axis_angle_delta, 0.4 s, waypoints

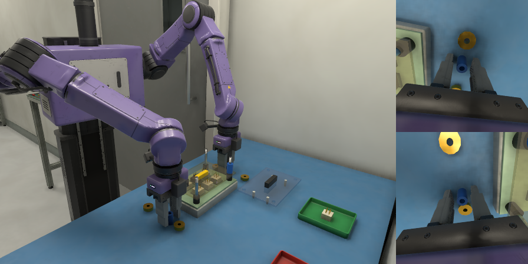R 581 -48 22, 0 0 -100, -15 99 0, 33. L 493 251 21, 0 0 -100, -16 99 0, 33. Base. Camera 1048 -372 457, -70 62 -35, 66 75 1

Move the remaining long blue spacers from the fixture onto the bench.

right position: -2.6 2.3 9.5; rotation: 0.58 -0.82 -0.06 0.1
left position: 2.5 -2.2 9.5
base: 0.0 0.0 0.0
